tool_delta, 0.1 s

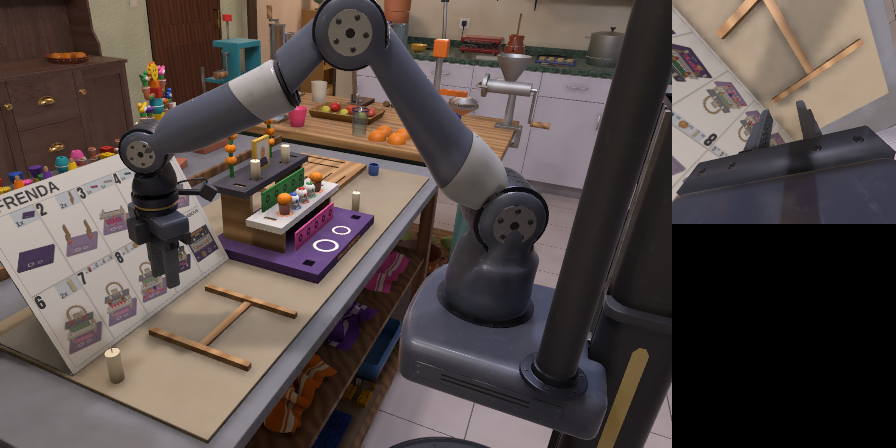R -270 456 721, 0 100 0, 73 0 -68, 37. Base. Camera 595, 2 44 90, 100 -4 0

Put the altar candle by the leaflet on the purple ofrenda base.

R450515514500500497500 B500500500
